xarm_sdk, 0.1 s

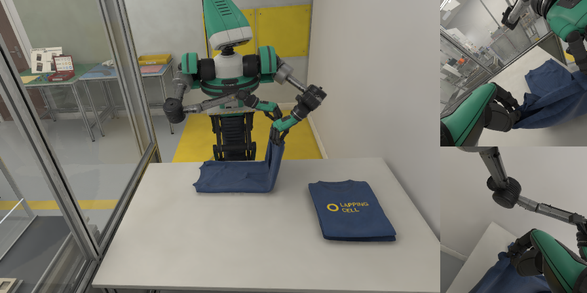R 271 210 287, 6 34 -94, 17 92 34, 0, tips 12 50 120, 23 54 125, 3 59 127, -13 50 122, -27 52 109. L 472 190 290, 0 -9 -100, -2 100 -9, 0, tips 19 -42 123, 23 -57 126, 4 -56 125, -13 -50 122, -28 -51 109. Base. Camera 1578 -23 977, -85 -4 -53, 1 100 -8
right.set_servo_cartesian([271.2, 210.1, 286.7, 160.1, -0.3, 169.6])
right.set_gripper_position(0)
right.move_thumb(12.4, 49.8, 120.1)
right.move_index(23.2, 54.3, 125.3)
right.move_middle(2.9, 58.6, 126.7)
right.move_ring(-13.1, 49.8, 121.8)
right.move_little(-27.1, 51.7, 109.5)
left.set_servo_cartesian([472.3, 190.4, 290.2, -174.9, 0.1, -179.1])
left.set_gripper_position(0)
left.move_thumb(18.6, -42.5, 122.6)
left.move_index(22.7, -57.0, 126.2)
left.move_middle(4.0, -55.9, 125.2)
left.move_ring(-12.5, -49.8, 122.1)
left.move_little(-27.9, -51.5, 108.8)
base.move(0.0, 0.0, 0.0)

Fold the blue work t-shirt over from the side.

right.set_servo_cartesian([269.9, 191.7, 285.9, 160.2, -0.4, 169.7])
right.move_thumb(19.8, 73.2, 106.3)
right.move_index(19.4, 36.1, 116.7)
right.move_middle(4.5, 44.1, 119.6)
right.move_ring(-13.0, 49.5, 121.7)
right.move_little(-27.0, 51.7, 109.5)
left.set_servo_cartesian([471.2, 172.2, 289.1, -174.8, 0.2, -179.1])
left.set_gripper_position(2)
left.move_thumb(19.6, -73.4, 105.4)
left.move_index(19.2, -34.3, 115.9)
left.move_middle(4.7, -45.2, 119.9)
left.move_ring(-12.5, -49.6, 122.0)
base.move(0.2, 0.0, 0.0)
